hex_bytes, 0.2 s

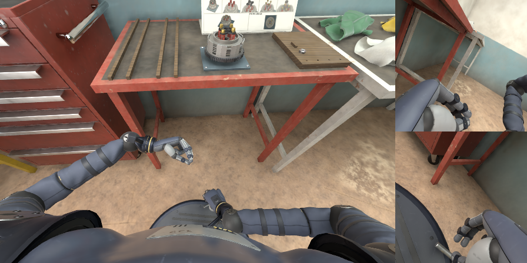R 59 760 117, 0 100 0, -45 0 89, 14, tips 15 35 122, 23 64 125, 6 64 124, -10 40 66, -21 39 59. L -32 482 215, 70 35 -63, -70 15 -69, 0, tips 15 -41 124, 24 -50 125, 6 -50 125, -10 -41 60, -21 -40 55. Base. Camera 1075, 0 82 58, 100 0 0

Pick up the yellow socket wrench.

8927F583D8037FE7EBC11800800800800800800800800800800800800800800800800800800800800800FEF800800800800800800800800800800800800800800800800800800
